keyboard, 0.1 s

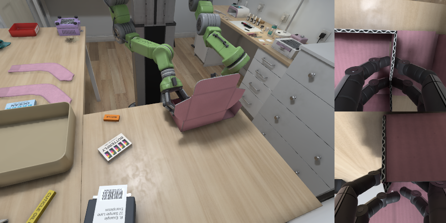R 85 504 496, 29 63 -72, 93 0 38, 16, tips 19 -11 148, 18 21 145, -18 24 146, -18 8 133. L 273 539 579, -1 100 4, 93 0 38, 0, tips 18 7 146, 18 -5 146, -18 -6 141, -18 8 141. Base. Camera 566, 6 71 70, 100 -8 0

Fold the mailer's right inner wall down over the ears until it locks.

R> f3 x16 thumb 0 2 -1
